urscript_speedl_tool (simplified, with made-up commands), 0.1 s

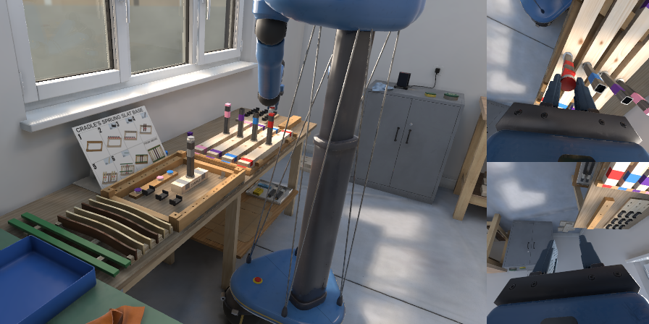R 526 428 2022, 9 81 57, -99 0 15, 44. L 192 541 1913, 0 100 0, -97 0 23, 28. Base. Camera 790, 3 41 91, 100 -7 0

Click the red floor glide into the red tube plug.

right: speedl(in_tool([0.000, 0.000, 0.000, 0.00, 0.00, 0.00]), a=5)
right: rq_move(137)
left: speedl(in_tool([-0.008, 0.008, 0.054, 0.00, 0.00, 0.00]), a=5)
left: rq_move(255)
set_base([0.000, 0.000, 0.00])
